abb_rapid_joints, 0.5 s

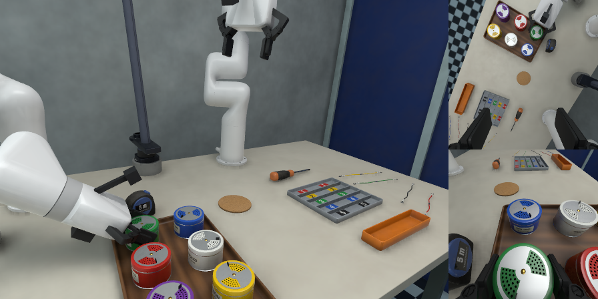R joints 100 -58 -112 160 -11 5 -92, 384 -146 40, 8 80 -60, 99 -10 0, 68. L joints 37 -20 -5 109 5 86 -36, 379 111 406, 1 -14 -99, -93 -37 4, 89. Camera 874 -286 381, -78 55 -31, 57 82 4
T_ROB_R: MoveAbsJ [100.4,-58.4,-111.7,160.3,-10.9,5.3,-91.7], vmax, fine, tool0;
T_ROB_R: g_MoveTo 68.5;
T_ROB_L: MoveAbsJ [36.8,-20.0,-4.9,108.9,4.7,86.2,-36.3], vmax, fine, tool0;
T_ROB_L: g_MoveTo 89.0;

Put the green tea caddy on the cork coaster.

T_ROB_R: MoveAbsJ [96.5,-56.7,-105.4,161.6,-10.0,7.8,-88.4], vmax, fine, tool0;
T_ROB_R: g_MoveTo 59.2;
T_ROB_L: MoveAbsJ [36.5,-24.4,-6.5,117.6,6.4,79.5,-39.7], vmax, fine, tool0;
